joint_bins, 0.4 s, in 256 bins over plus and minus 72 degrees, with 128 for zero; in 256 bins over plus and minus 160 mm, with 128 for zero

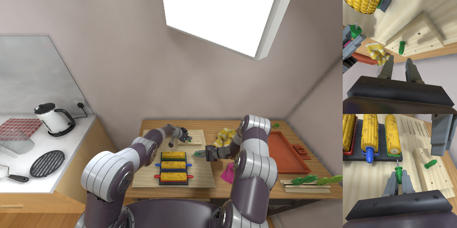R joints 23 61 13 102 -94 -50 153, 455 -172 68, 29 71 -64, 91 -1 41, 16. L joints -21 35 79 15 65 28 -89, 563 -111 119, 36 -60 -72, 84 54 -3, 34. Torso joints 831. Base. Camera 27 -1 851, 72 1 -69, 1 -100 0

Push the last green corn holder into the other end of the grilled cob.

128 128 128 128 128 128 128 0 128 131 124 131 131 129 122 93 129 128 128 128
